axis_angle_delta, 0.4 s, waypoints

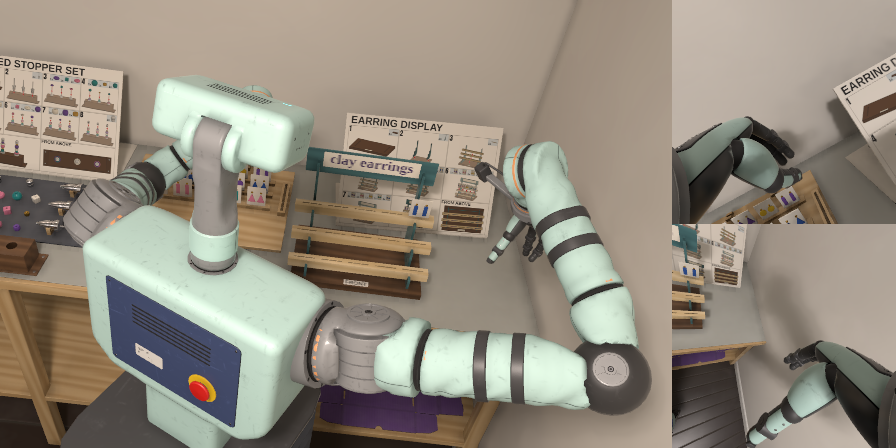R 358 -351 423, -23 13 -96, 84 -48 -27, 81, tips 13 -10 103, 18 89 104, 3 90 105. L 657 266 258, 34 -23 -91, -84 -50 -19, 14, tips 13 -26 104, 17 -53 105, 3 -53 105. Base. Camera -461 -389 1089, 69 30 -65, 49 -87 11

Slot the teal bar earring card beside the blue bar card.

right position: 0.0 0.0 0.0
left position: -3.6 9.7 -11.2; rotation: 0.52 0.84 -0.16 9.3; gripper: 1.5; thumb: 0.0 0.0 0.0; middle: 0.0 -0.1 0.0
base: 0.0 0.0 0.0
